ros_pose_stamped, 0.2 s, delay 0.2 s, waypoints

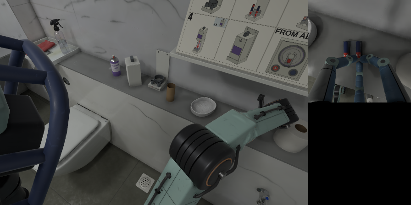R 541 -361 39, 53 -3 -85, -44 -86 -24, 7, tips 0 -15 144, 9 4 143, -9 5 143. Base. Camera -9 -50 642, 69 16 -71, 23 -97 0
pose: {position: {x: 0.5410, y: -0.3611, z: 0.0393}, orientation: {x: -0.927, y: 0.256, z: -0.269, w: 0.057}}
gripper: {position: 0.0071}
thumb: {thumb_x: 0.0000, thumb_y: -0.0147, thumb_z: 0.1435}
index: {index_x: 0.0089, index_y: 0.0045, index_z: 0.1427}
middle: {middle_x: -0.0088, middle_y: 0.0046, middle_z: 0.1427}
base: {forward: 0.0000, left: 0.0000, turn_left: 0.000}

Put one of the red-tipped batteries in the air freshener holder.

pose: {position: {x: 0.5464, y: -0.3587, z: 0.0214}, orientation: {x: -0.941, y: 0.250, z: -0.218, w: 0.060}}
gripper: {position: 0.0229}
thumb: {thumb_x: 0.0000, thumb_y: -0.0200, thumb_z: 0.1462}
index: {index_x: 0.0167, index_y: 0.0095, index_z: 0.1464}
middle: {middle_x: -0.0166, middle_y: 0.0102, middle_z: 0.1465}
base: {forward: 0.0000, left: -0.0006, turn_left: 0.000}
